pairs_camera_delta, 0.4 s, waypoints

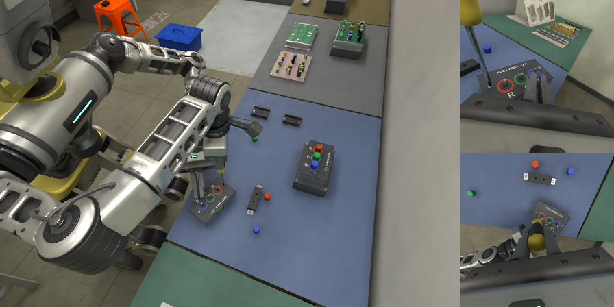R -26 15 614, 5 58 81, 0 82 -58, 24. L -89 117 706, 13 95 -28, -99 13 -3, 6. Base. Camera 1382, -4 -58 -81

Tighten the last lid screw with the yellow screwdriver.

R: position x=+1 y=+2 z=+2 rotation rx=+2.5 ry=+31.5 rz=+44.1 grip=-24 | L: position x=+1 y=+2 z=+3 rotation rx=+0.7 ry=-0.2 rz=+0.0 grip=+2 | base forward=+0 left=+0 turn_left=+0.0
